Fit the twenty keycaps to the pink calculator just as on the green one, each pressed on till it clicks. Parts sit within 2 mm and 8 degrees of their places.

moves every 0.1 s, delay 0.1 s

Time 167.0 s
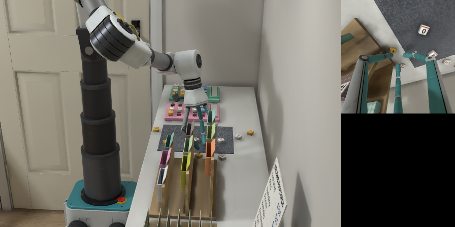C524 R528702631518597482590491542034t500477700i520512700m480512700e460594583

hold
hold
R499504502500499500500
R499508503500498500500
R499511503e503502502
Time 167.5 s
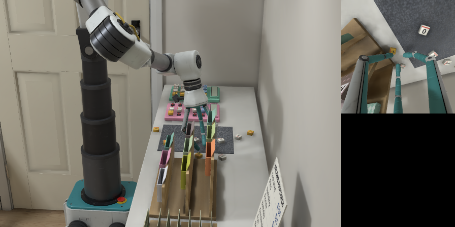C524 R528703631519597482590491543034t500477700i520512700m480512700e460594583

R499511503499498500500
R499508502
R499505501
R494503501500500500500
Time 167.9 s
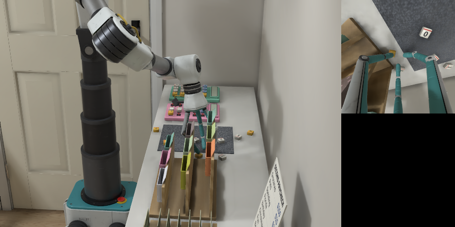C524 R529706632519596482589491544033t500478699i520512700m480512700e461595584

R489502501
R482502502t500498501
R477502502t500496501
R473502503t500495501
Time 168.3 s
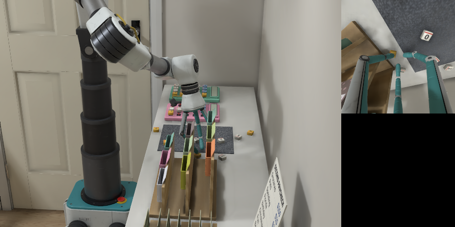C524 R526707632519596482589491544032t500480699i520512700m480512700e460595583

R471502502
R469502503t500494502
R467502503t500494502
R465502503t500493502
